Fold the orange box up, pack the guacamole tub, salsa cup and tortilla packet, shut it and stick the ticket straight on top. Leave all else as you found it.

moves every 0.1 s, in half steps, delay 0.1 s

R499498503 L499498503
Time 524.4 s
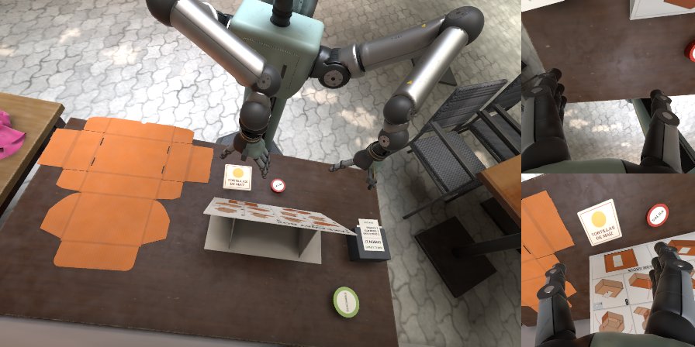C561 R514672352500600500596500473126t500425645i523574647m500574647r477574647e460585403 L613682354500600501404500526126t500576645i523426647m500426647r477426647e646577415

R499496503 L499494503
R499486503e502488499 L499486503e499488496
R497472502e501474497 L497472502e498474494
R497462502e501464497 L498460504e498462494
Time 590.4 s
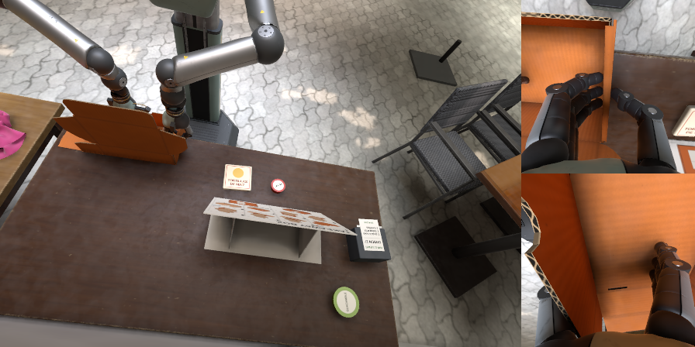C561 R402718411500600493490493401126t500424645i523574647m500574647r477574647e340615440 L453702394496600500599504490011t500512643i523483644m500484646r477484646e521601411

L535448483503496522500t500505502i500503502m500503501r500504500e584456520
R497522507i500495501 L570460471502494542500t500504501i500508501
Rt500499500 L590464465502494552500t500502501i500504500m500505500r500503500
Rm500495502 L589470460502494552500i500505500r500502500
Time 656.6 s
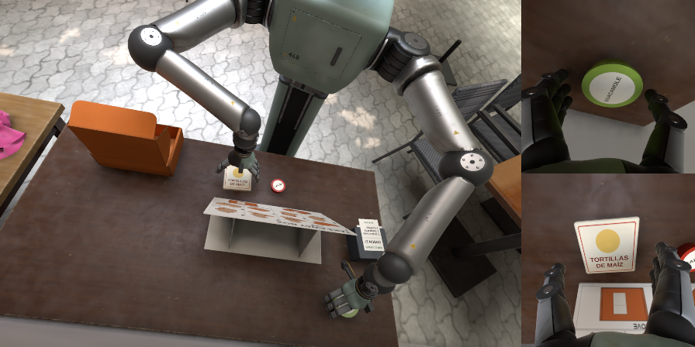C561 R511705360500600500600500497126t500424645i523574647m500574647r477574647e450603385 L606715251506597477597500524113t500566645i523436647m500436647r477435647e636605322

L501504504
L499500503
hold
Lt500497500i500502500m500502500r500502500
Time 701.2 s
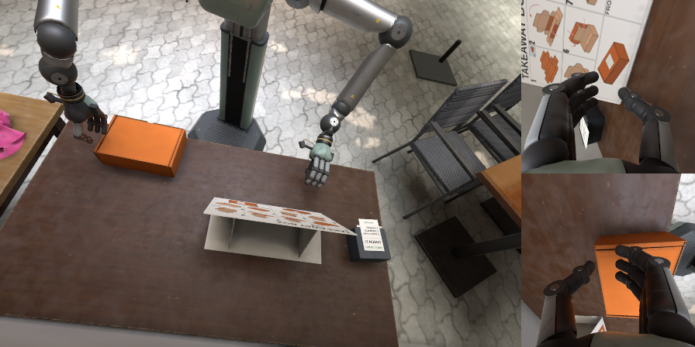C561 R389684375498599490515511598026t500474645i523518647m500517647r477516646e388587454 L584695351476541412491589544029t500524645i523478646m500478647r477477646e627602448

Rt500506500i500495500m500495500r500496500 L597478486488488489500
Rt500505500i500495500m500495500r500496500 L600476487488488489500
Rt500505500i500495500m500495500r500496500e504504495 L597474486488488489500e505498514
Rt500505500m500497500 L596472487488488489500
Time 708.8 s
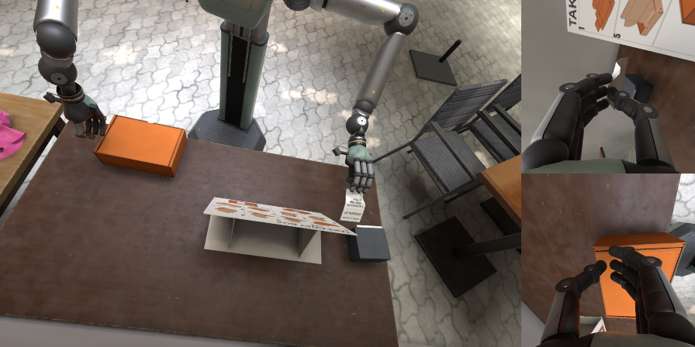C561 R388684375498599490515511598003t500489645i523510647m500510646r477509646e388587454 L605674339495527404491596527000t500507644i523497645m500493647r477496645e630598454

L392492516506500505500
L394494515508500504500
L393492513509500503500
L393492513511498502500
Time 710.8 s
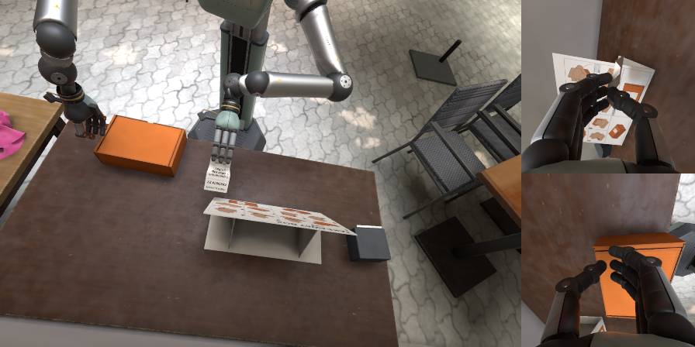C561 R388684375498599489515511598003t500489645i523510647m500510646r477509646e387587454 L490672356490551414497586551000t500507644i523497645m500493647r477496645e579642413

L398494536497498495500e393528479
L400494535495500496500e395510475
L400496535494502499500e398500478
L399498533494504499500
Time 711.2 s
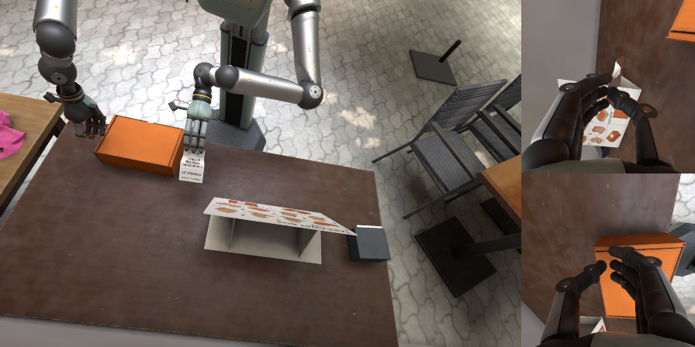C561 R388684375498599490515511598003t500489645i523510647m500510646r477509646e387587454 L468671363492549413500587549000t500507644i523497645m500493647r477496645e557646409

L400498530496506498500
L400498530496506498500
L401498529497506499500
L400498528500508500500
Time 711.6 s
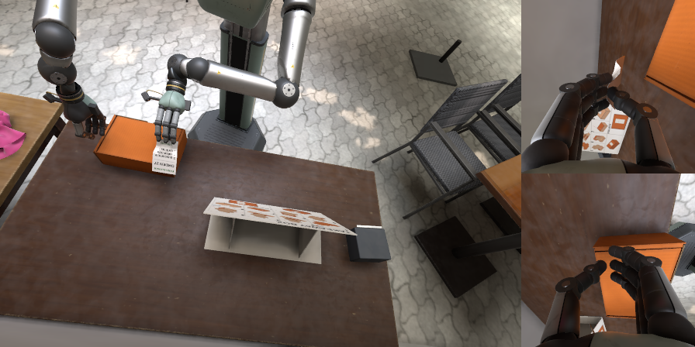C561 R388684375498599489515511598003t500489645i523510647m500510646r477509646e387587454 L445671369490546412503589546000t500507644i523497645m500493647r477496645e535643408

L400498528503508498500
L403496528505508497500
L410502531505508497500
L448524534503506498500
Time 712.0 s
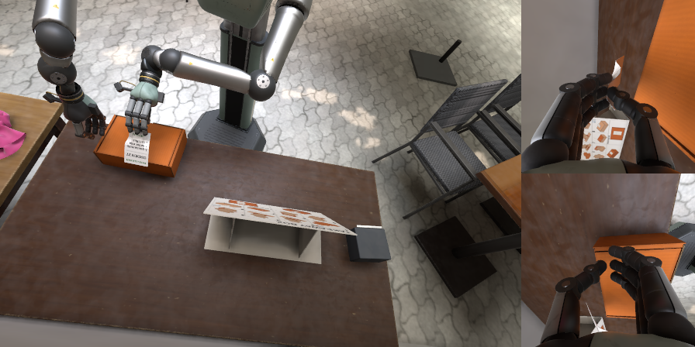C561 R388684375498599489515511598003t500489645i523510647m500510646r477509646e387587454 L423671375486548413507588548000t500507644i523497645m500493647r477496645e516641412

L488548540
L510558542
L513556544
L511550544
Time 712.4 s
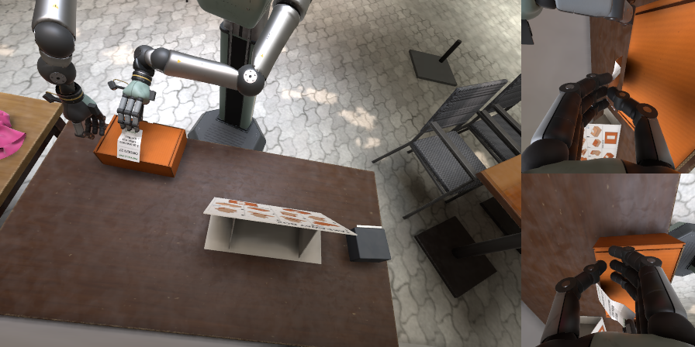C561 R388684375498599489515511598003t500489645i523510647m500510646r477509646e387587454 L419682383485549414509587548000t500507644i523497645m500493647r477496645e514643414

L507542542
L507532534
L507524532i500501500m500509496r500501500
L507516527
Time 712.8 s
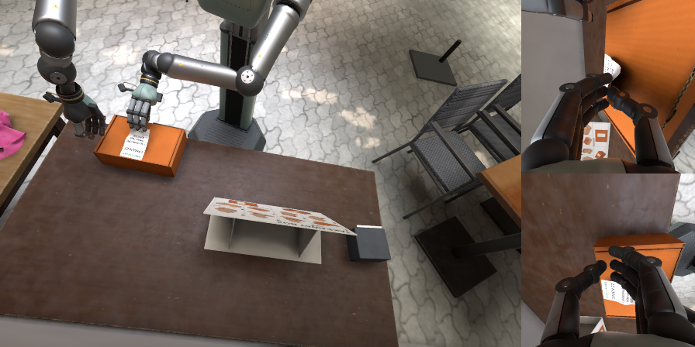C561 R388684375498599489515511598003t500489645i523510647m500510646r477509646e387587454 L421690391485549414509587548000t500507644i523497645m500493647r477496645e513645416

L506508520
L505502511
L502500506
hold
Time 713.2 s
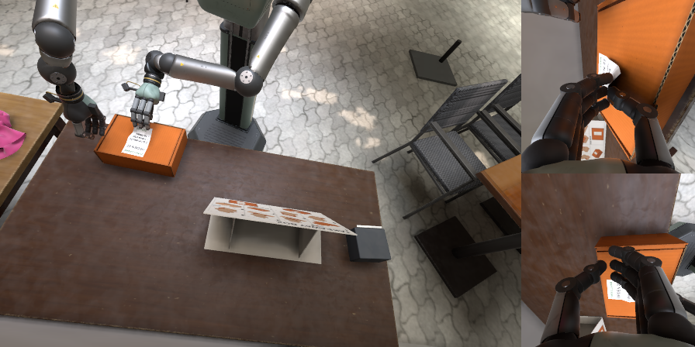C561 R388684375498599489515511598003t500489645i523510647m500510646r477509646e387587454 L421692395485549414509587548000t500507644i523497645m500493647r477497645e513646417

hold
L503498508500498500500
L505498514500496500500
L504498517
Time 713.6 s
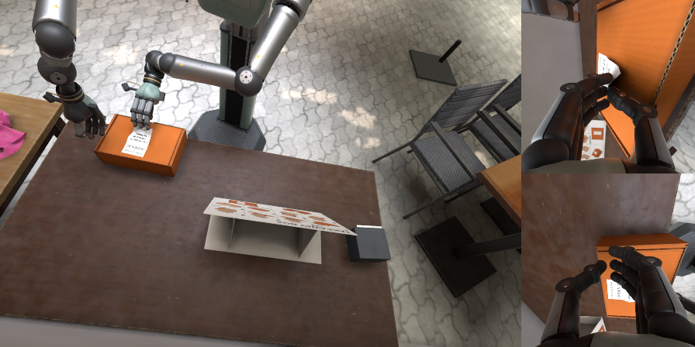C561 R388684375498599489515511598003t500489645i523510647m500510646r477509646e387587454 L421693396486549414508587548000t500507645i523498645m500493647r477497645e512647418

L504498517500498500500
hold
hold
hold
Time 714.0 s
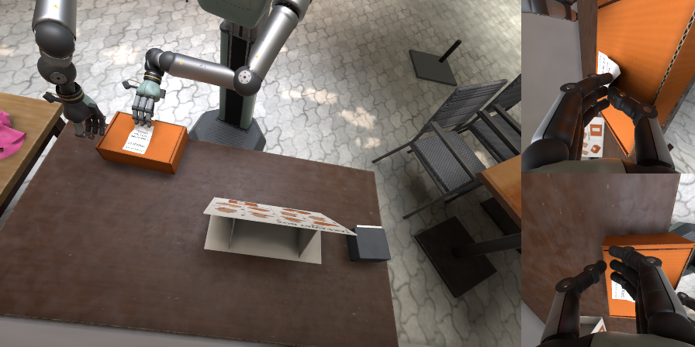C561 R388684375498599489515511598003t500489645i523510647m500510646r477509646e387587454 L422693398487549414508587549000t500507645i523498645m500493647r477497646e512648419

hold
hold
L506498501
L507498500
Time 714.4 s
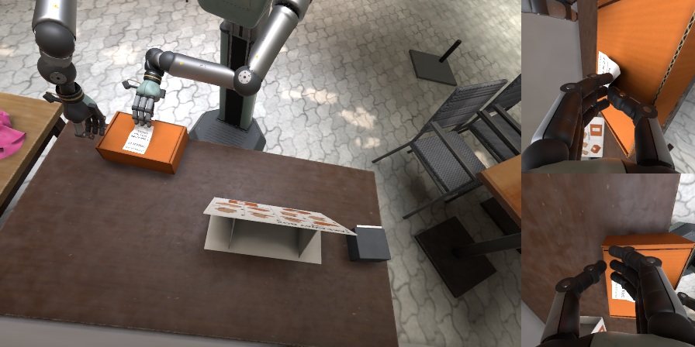C561 R388684375498599489515511598003t500489645i523510647m500510646r477509646e387587454 L422693398487549414508587549000t500507645i523498645m500493647r477497646e512648419

hold
hold
hold
R527512508500502500500
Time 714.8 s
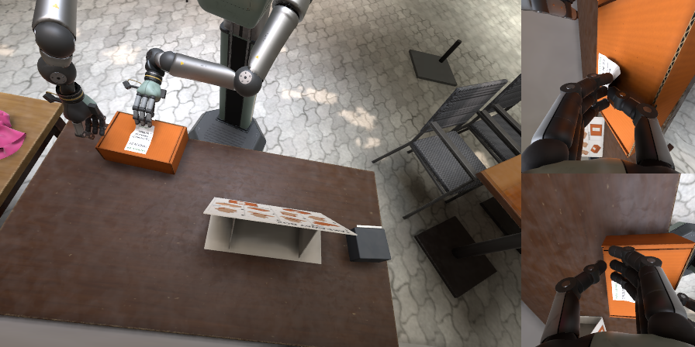C561 R388684375498599489515511598003t500489645i523510647m500510646r477509646e387587454 L422693398487549414508587549000t500507645i523498645m500493647r477497646e512648419

R552526515500504500500
R561534518
R555532516500502500500
R535532512500502500500
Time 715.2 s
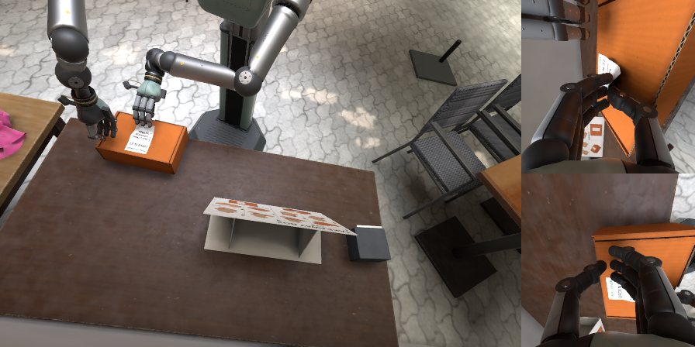C561 R398690378498599490517511598003t500489645i523510647m500510646r477509646e387590454 L422693398487549414508587549000t500507645i523498645m500493647r477497646e512648419

R513528505
R502520503
R501510502
hold
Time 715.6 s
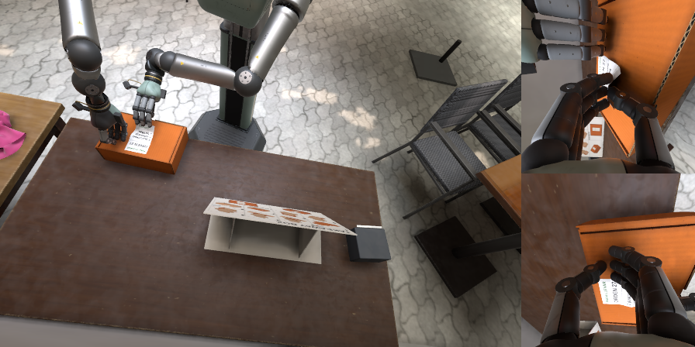C561 R401695379498599490518510598003t500489645i523510647m500510646r477509646e388593453 L422693398487549414508587549000t500507645i523498645m500493647r477497646e512648419

hold
R503502501
R501504502
R501506502
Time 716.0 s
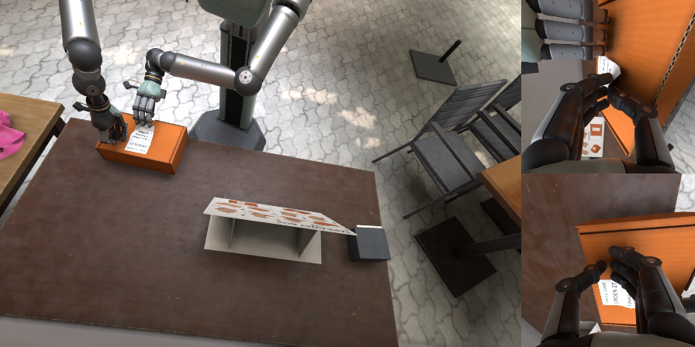C561 R401696379498599490518511598003t500489645i523510647m500510646r477509646e388593453 L422693398487549414508587549000t500507645i523498645m500493647r477497645e512648419

R501508502
hold
Rr500501501
Rr500502501
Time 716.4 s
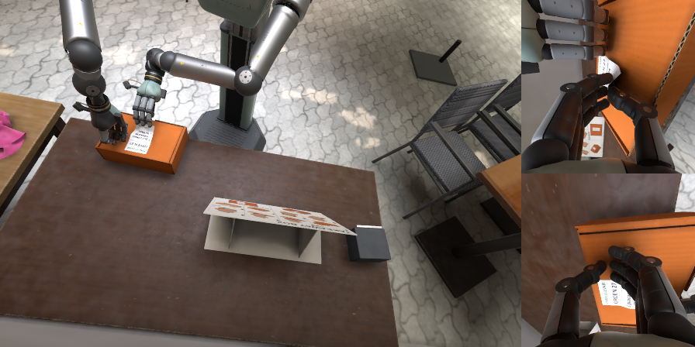C561 R401696379498599490518511598003t500489645i523509646m500510646r477509646e388593453 L422693398487549414508587548000t500507645i523498645m500493647r477497645e512648419

Ri500501501m500501501
hold
R503508501
L502498506
L502498511
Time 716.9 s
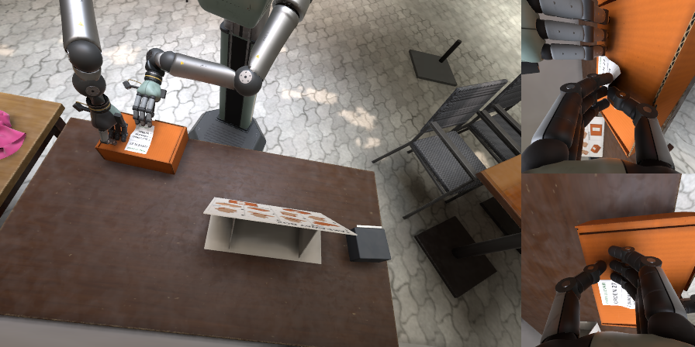C561 R401696379498599490518510598003t500489645i523510646m500510646r477509646e388593453 L422693398487549414508587548000t500508645i523498645m500493647r477497645e512648419

Rr500503502 L502500513
Ri500502501 L504500512
Rm500501502 L502498511
L502498511
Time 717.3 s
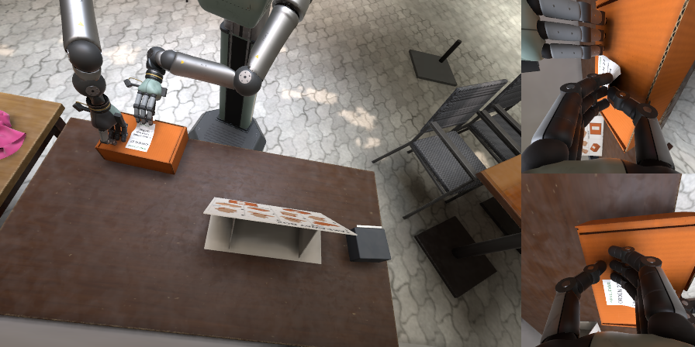C561 R401696379498599490518511598003t500489645i523510646m500510646r477509646e388593453 L423693401487549414508587548000t500507645i523498645m500493647r477497645e512648419

L503500508
hold
Rm500502501
Rr500504501
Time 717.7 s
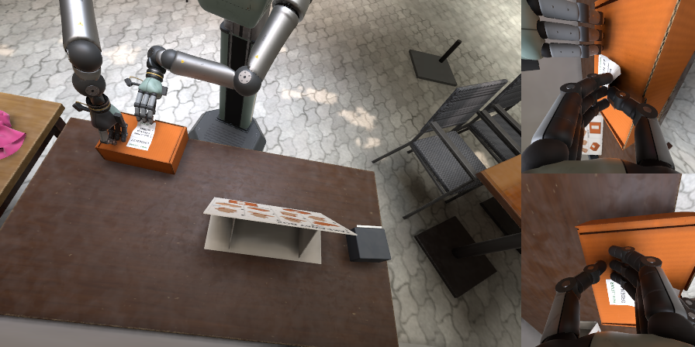C561 R401696379498599490518511598003t500489645i523510647m500510647r477509647e388593453 L423693402487549414508587548000t500507645i523498645m500493647r477497645e512649420

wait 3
Rr500504502
hold
hold
R501494502
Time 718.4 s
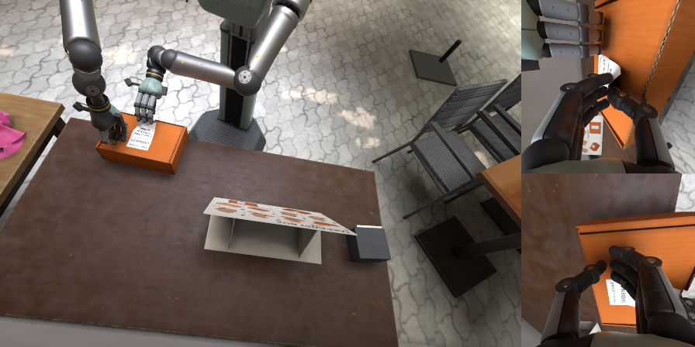C561 R401696379498599490518511598003t500489645i523510647m500510647r477510647e388593453 L423693402487549414508587548000t500507645i523498645m500493647r477497645e512649420

R505488504
R526484502i500499500r500502500
R549480498m500499499r500498499
R563484496
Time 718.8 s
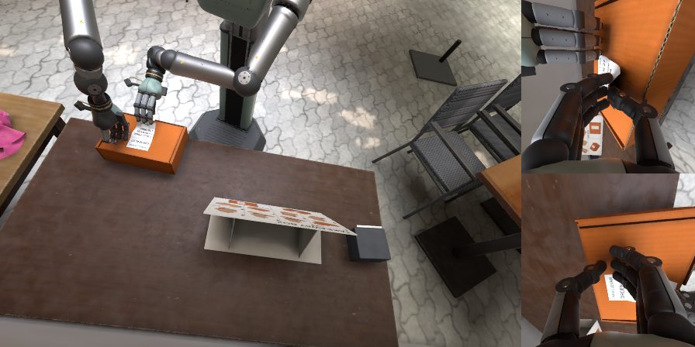C561 R406693378498599489518511598004t500489645i523510647m500511647r477513648e389591452 L423693401487549414508587549000t500507645i523497645m500493647r477497645e512649420

R564494497r500497499
R561504497500498500500
R555510496
R535514498
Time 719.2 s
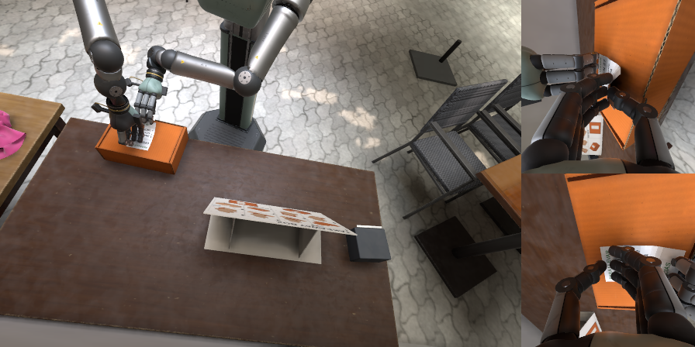C561 R419693377498599490517511598003t500489645i523510647m500510647r477510647e395592449 L423693402487549414508587549000t500507645i523497645m500493647r477497646e512649420

R513514501
R501510502
hold
hold
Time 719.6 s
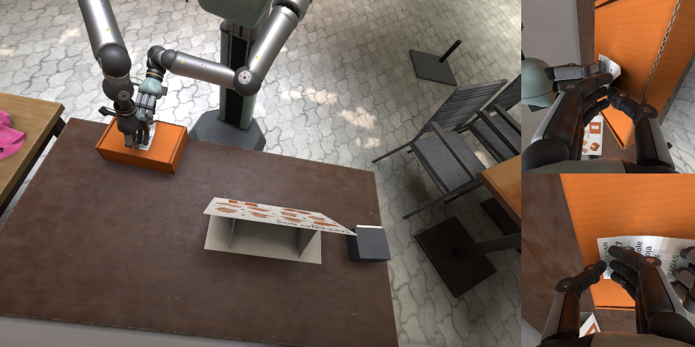C561 R420695377498599490517511598003t500489645i523509647m500510646r477510646e396594448 L423693402487549414508587549000t500507645i523497645m500493647r477497645e512649420

hold
R501504502i500501500r500501500
R501508502
R501512502
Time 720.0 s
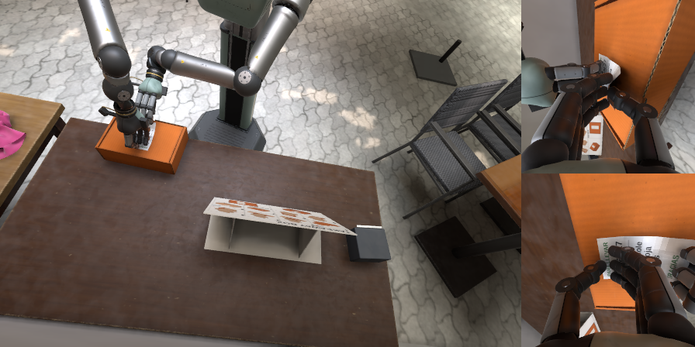C561 R420696377498599490517511598003t500489645i523509646m500509646r477509646e396594448 L423693402487549414508587548000t500507645i523497645m500493647r477497645e512649420

R501512502
Ri500502501r500502501
R500512500
Rm500502502r500503502
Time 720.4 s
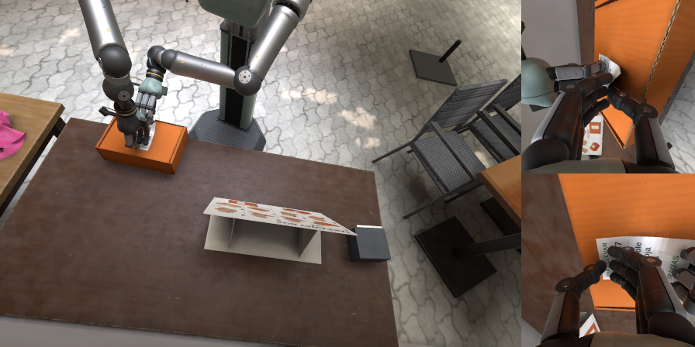C561 R420696377498599490517510598002t500489645i523509646m500509646r477509645e396594448 L423693402487549414508587548000t500507645i523497645m500493647r477497645e512649420

Ri500503502
hold
R501514502i500504502m500503502 L500498500t500498499m500505498
R501516502r500504502 L500496500t500501500m500501500
Rm500503502 L501494502i500499500m500499500r500499500
